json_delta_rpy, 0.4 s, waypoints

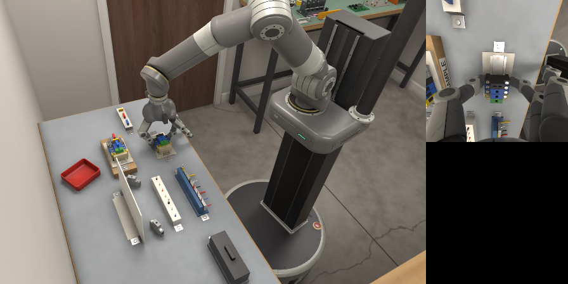R 512 -260 939, -1 0 -100, -98 18 1, 47, tips 0 -35 175, 30 99 175, 0 35 177, -30 108 170. Camera 983 539 1831, -49 -53 -70, -79 61 9

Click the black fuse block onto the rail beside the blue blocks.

{"arm": {"position": {"x": 0.0, "y": 0.0, "z": 7.9}, "grip": 0.35, "thumb": {"thumb_x": 0.0, "thumb_y": -4.1, "thumb_z": 0.0}, "index": {"index_x": 0.0, "index_y": -0.4, "index_z": 0.2}, "middle": {"middle_x": 0.0, "middle_y": 3.9, "middle_z": 0.3}, "ring": {"ring_x": 0.0, "ring_y": 0.7, "ring_z": -0.4}}}
